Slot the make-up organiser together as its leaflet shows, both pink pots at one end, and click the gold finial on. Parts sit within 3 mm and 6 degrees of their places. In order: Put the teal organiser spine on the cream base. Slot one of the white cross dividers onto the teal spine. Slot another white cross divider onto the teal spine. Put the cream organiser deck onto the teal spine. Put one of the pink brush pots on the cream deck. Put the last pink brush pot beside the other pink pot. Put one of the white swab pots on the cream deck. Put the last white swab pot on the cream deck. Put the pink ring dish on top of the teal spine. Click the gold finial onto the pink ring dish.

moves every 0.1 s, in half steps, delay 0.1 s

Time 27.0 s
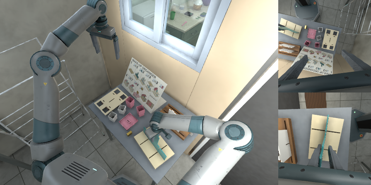C552 R516735338500600500417500445027e579627298 L445635428500600500409500542128e398596363

R499376497
R499376497e495442457
R501392498
R506416510498498499500
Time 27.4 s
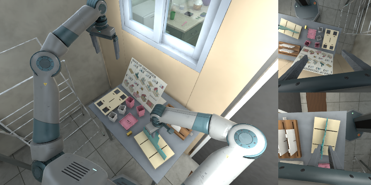C552 R516715338500600500417500445027e579617290 L445635428500600500409500542128e398596363

R521442533498494499500
R536470558498492499503
R546506577500490500500e503530526
R553538587500490500500e503544539
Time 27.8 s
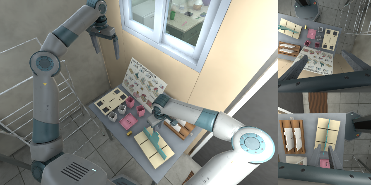C552 R519703343500600499418500442030e578613287 L445635428500600500409500542128e398596363

R560562595501490498500e502558550
R563572601503492499500e501572556
R565582602503492499500e495574558
R563586601503490499500
